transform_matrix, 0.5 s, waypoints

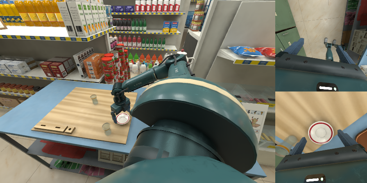R 353 -416 858, 0 0 -100, -20 -98 0, 106. L 452 369 1133, 0 0 -100, 0 -100 0, 110. Base. Head -63 38. Camera 69 -77 1390, 36 -70 -62, -89 -46 0
right matrix: 0.979 -0.204 0.000 0.353 -0.204 -0.979 -0.001 -0.416 0.000 0.001 -1.000 0.858; gripper: 0.106
left matrix: 1.000 0.001 0.000 0.452 0.001 -1.000 0.000 0.369 0.000 0.000 -1.000 1.133; gripper: 0.110
base: 0.000 0.000 0.000
head: -1.098 0.663

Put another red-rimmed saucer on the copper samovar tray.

right matrix: 0.978 -0.209 -0.003 0.352 -0.209 -0.978 0.004 -0.416 -0.004 -0.003 -1.000 0.835
left matrix: 1.000 0.001 0.000 0.452 0.001 -1.000 0.000 0.370 0.000 0.000 -1.000 1.133
head: -1.096 0.663
